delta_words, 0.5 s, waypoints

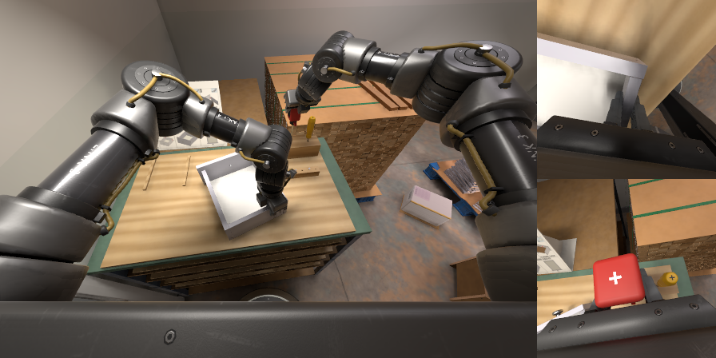R 98 379 638, -14 76 63, 97 0 23, 42. L 10 557 298, 0 100 0, 48 0 -88, 15. Base. Head 0 52. Camera 1514, 0 79 61, 100 0 0

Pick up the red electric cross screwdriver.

R right 9 down 19 near 117 ccw 37 close 10 L right 1 near 1 tipaway 0 close 15 B500500500
